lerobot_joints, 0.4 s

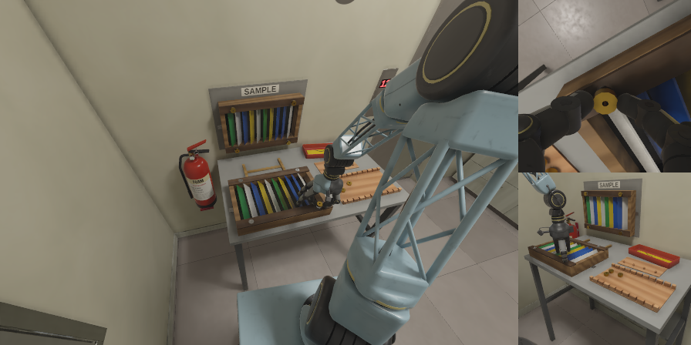R joints 39 19 21 132 -13 31 -72, 496 -162 91, 0 0 -100, 45 90 0, 22, tips 0 -23 176, 30 94 176, 0 22 179, -30 96 176. Torso joints 487. Base. Camera 21 191 796, 71 -10 -70, -15 -99 0
{"j1.pos": 39.4, "j2.pos": 18.9, "j3.pos": 21.1, "j4.pos": 131.8, "j5.pos": -12.6, "j6.pos": 30.9, "j7.pos": -71.9, "grip.pos": 15, "thumb_x.pos": 0.0, "thumb_y.pos": -23.4, "thumb_z.pos": 175.6, "index_x.pos": 30.3, "index_y.pos": 94.0, "index_z.pos": 176.0, "middle_x.pos": 0.0, "middle_y.pos": 22.2, "middle_z.pos": 178.8, "ring_x.pos": -30.3, "ring_y.pos": 95.9, "ring_z.pos": 176.2, "t1.pos": 487.4, "forward.pos": 0.0, "left.pos": 0.0, "turn_left.pos": 0.0}

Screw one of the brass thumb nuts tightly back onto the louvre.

{"j1.pos": 37.8, "j2.pos": 18.4, "j3.pos": 21.4, "j4.pos": 132.2, "j5.pos": -12.6, "j6.pos": 31.0, "j7.pos": -70.2, "grip.pos": 18, "thumb_x.pos": 0.0, "thumb_y.pos": -27.9, "thumb_z.pos": 175.7, "index_x.pos": 30.3, "index_y.pos": 98.0, "index_z.pos": 174.5, "middle_x.pos": 0.0, "middle_y.pos": 25.6, "middle_z.pos": 177.9, "ring_x.pos": -30.3, "ring_y.pos": 99.1, "ring_z.pos": 174.3, "t1.pos": 487.4, "forward.pos": 0.0, "left.pos": 0.0, "turn_left.pos": 0.0}
